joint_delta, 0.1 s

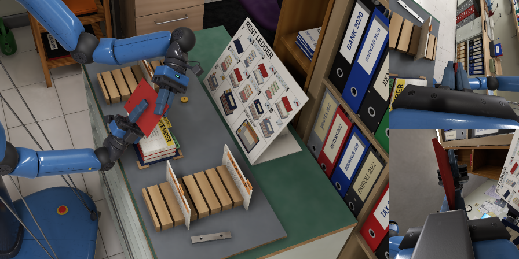R joints -26 -3 71 -3 69 82, 478 -11 231, 59 34 73, 72 18 -67, 8. L joints -11 28 85 64 -107 158, 523 -67 265, -26 -82 -50, -72 -18 67, 8. Torso joints 803. Base. Camera 552 -1041 1309, 5 66 -75, 100 -2 5

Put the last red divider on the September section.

R511501496495505513492 L492507487494506498492 B507483500
